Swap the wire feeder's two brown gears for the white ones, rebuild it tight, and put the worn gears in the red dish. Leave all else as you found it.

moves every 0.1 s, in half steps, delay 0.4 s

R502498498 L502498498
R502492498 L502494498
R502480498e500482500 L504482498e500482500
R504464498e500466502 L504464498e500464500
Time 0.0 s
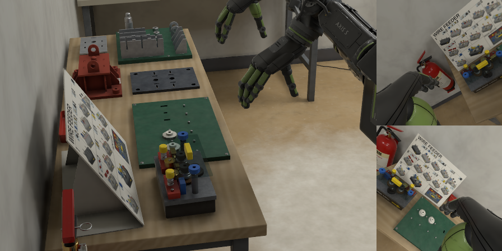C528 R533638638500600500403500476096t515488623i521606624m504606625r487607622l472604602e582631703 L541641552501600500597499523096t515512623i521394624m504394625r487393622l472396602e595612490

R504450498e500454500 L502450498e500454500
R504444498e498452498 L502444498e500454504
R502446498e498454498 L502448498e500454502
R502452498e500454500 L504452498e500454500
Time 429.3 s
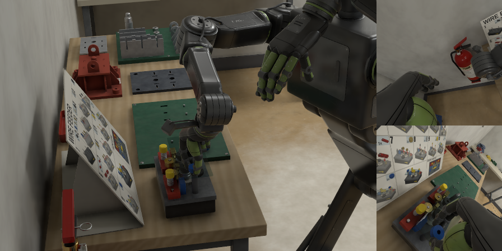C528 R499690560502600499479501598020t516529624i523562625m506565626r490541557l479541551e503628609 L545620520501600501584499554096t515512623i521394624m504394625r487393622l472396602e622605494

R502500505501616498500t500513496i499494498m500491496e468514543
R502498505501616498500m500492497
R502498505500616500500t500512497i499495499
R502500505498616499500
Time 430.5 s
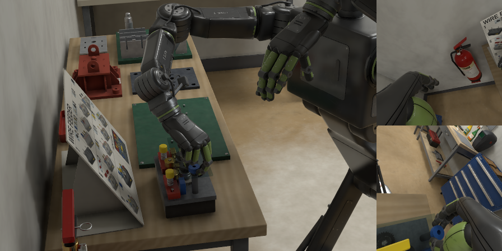C528 R500690561500600500571500430019t515529624i524562625m506565626r490543556l478542551e486626648 L545620520501600501584499554096t515512623i521394624m504394625r487393622l472396602e622605494

Rt501511497i499495499m500492497
Rt502513496m500491496
Ri499494498
Rt501510497i499495498m500492497
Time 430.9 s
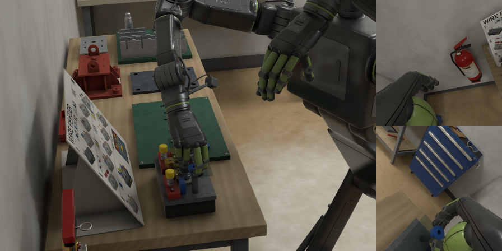C528 R500690561501600499539499408020t514529624i524562625m506565626r490543556l478542551e487617653 L545620520501600501584499554096t515512623i521394624m504394625r487393622l472396602e622605494

R501498503499494502500t500504499i500498499m500497499
R501498503499484502500t500499500i500501500m500501500
R499498502502456501500t500497500i500503500m500503500
R498498504502422501500t499495500i500505500m500505500
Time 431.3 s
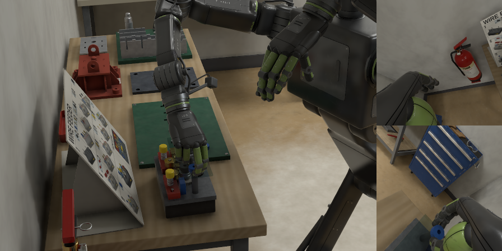C528 R500690561501600499540499408019t515530624i524562625m506565626r490543556l478542551e487617654 L545620520501600501584499554096t515512623i521394624m504394625r487393622l472396602e622605494

R498498504500402500500
R499498502500392500500t500499500i500503500
R502498501499386502500t500500501i500503500r500499502l500499501
R502498501499384502500r500498502
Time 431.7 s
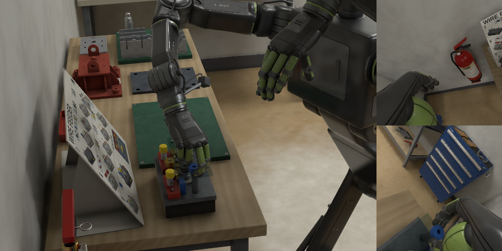C528 R500690561500600500567500426025t515527624i524565625m506568626r490543556l478542551e486625650 L545620520501600501584499554096t515512623i521394624m504394625r487393622l472396602e622605494

R502498501499384502500t500499500r500497503l501498505
R502498501501384503500m500499500r500499505l500499504
R499498502501384503500l500499503
R499498502503384503500r500499503l500500502
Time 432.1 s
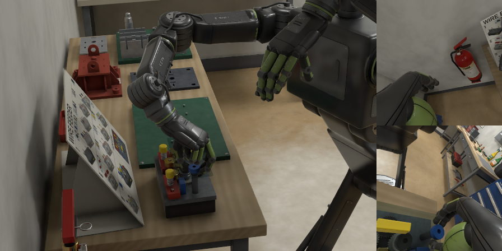C528 R499690561500600498600500498030t515525624i524569625m506571626r490542557l478541552e490632631 L545620520501600501584499554096t515512623i521394624m504394625r487393622l472396602e622605494

R499498502501386503500r500500502
R500498500500384504500r500501503l501500502
R499498502500384504500r500501503
R501498503500384504500r500500502l500500502e501480503
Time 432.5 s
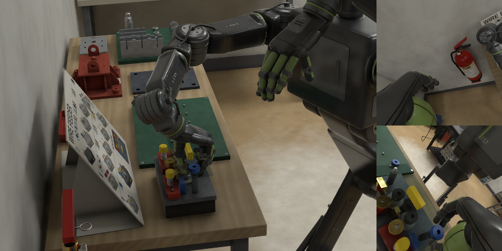C528 R499690560502600497567501574031t515524624i524569625m506570626r490540562l478539556e500633612 L545620519501600501584499554096t515512623i521394624m504394625r487393622l472396602e622605494

R501498503499386502500l500500502e489484515
R503496499499386502500e490460522
R503496499499386502500e493438527
R502496501499386502500
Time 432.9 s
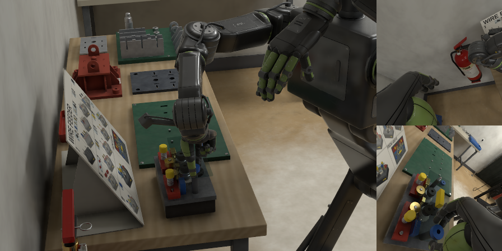C528 R499691560502600499488502599031t515524624i524569625m506570626r490540565l479539558e503628609 L545620520501600501584499554096t515512623i521394624m504394625r487393622l472396602e622605494

R503496503500388500500
R503498503500386500500e465484566
R502498505499386502500
R502500505500386500500
